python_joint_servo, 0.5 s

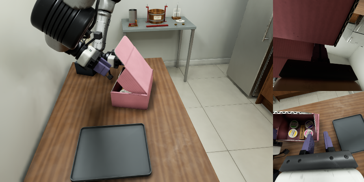R joints -37 19 -91 79 -87 -94 115, -168 -77 1045, 78 -7 -62, 1 -99 12, 31. L joints -38 9 -55 42 44 93 -25, -91 136 972, 99 -10 -11, 10 99 -3, 2. Torso joints 734. Base. Camera -16 -727 1401, -4 82 -58, 100 4 -1
right.servo_j([-0.651, 0.336, -1.590, 1.371, -1.510, -1.637, 2.010])
right.gripper.move(0.031)
left.servo_j([-0.657, 0.162, -0.967, 0.729, 0.761, 1.631, -0.430])
left.gripper.move(0.002)
torso.move(0.734)
base.move(0.000, 0.000, 0.000)

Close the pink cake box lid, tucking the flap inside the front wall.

right.servo_j([-0.694, 0.443, -1.642, 1.742, -1.409, -1.568, 1.137])
right.gripper.move(0.072)
left.servo_j([-0.659, 0.164, -0.967, 0.734, 0.763, 1.625, -0.430])
left.gripper.move(0.000)
